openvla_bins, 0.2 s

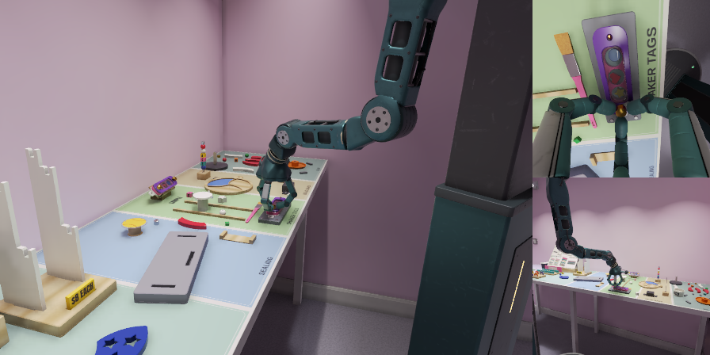R 19 91 1048, -2 96 30, 59 25 -77, 18, tips 0 -18 136, 15 9 136, -15 8 136. Base. Camera 428, 3 -95 -30

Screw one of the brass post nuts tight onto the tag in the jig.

127 128 128 128 127 127 31 128 128 128 128 128 128 128 128 128 128 128 128
